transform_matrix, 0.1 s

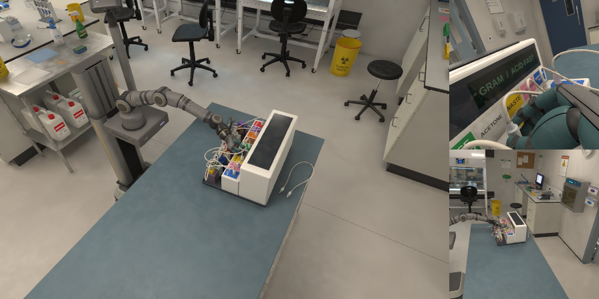R 802 13 999, 87 23 -43, 26 -96 3, 8, tips 13 28 104, 20 50 105, 5 48 105. Base. Camera 1165 -838 1977, -34 60 -72, 88 48 -1
matrix: 0.410 0.264 0.873 0.802 0.138 -0.964 0.227 0.013 0.902 0.027 -0.431 0.999; gripper: 0.008; thumb: 0.013 0.028 0.104; index: 0.020 0.050 0.105; middle: 0.005 0.048 0.105
base: 0.000 0.000 0.000

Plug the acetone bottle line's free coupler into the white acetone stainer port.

matrix: 0.409 0.264 0.873 0.802 0.138 -0.964 0.227 0.013 0.902 0.027 -0.431 0.999; gripper: 0.016; thumb: 0.013 0.023 0.104; index: 0.020 0.056 0.105; middle: 0.005 0.055 0.105
